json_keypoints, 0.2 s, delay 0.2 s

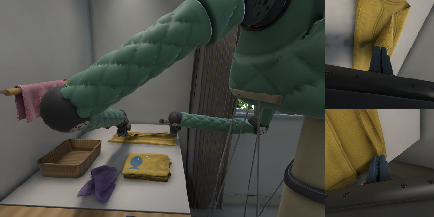R 616 -20 37, 53 -41 -74, 53 -51 67, 2. L 753 266 59, 51 -44 -74, 56 -48 67, 1. Base. Camera -176 722 494, 75 -61 -25, -63 -78 3
{"right": {"points": [552.4, 29.9, 126.1, 610.1, -14.0, 29.9, 622.1, -25.5, 44.9]}, "left": {"points": [692.0, 319.0, 147.4, 758.9, 260.8, 65.8, 747.1, 270.9, 51.7]}, "base": [0.0, 0.0, 0.000]}

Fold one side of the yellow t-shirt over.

{"right": {"points": [576.4, 7.7, 146.9, 625.0, -28.1, 42.7, 637.0, -39.3, 54.0]}, "left": {"points": [734.5, 282.9, 203.8, 791.8, 233.0, 110.5, 779.2, 243.9, 99.1]}}
